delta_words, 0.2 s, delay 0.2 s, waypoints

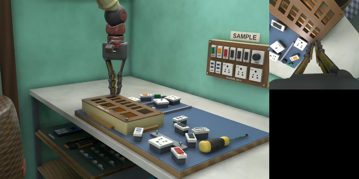R -66 297 1159, 1 100 1, -98 0 18, 7. Camera 380, 1 25 97, 100 -2 0

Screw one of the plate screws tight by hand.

R right 6 near 6 cw 58 tipleft 1 close 2
